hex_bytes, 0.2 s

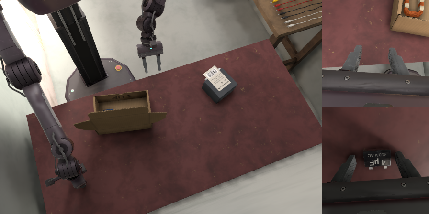R -313 1141 97, -9 99 -6, -56 0 83, 75. L -2 1055 578, 14 79 -60, -97 0 -23, 51. Base. Camera 1975, 3 94 35, 100 -3 0

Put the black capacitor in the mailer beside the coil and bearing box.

80780A8068008008005C08008008008008008008A0800800800
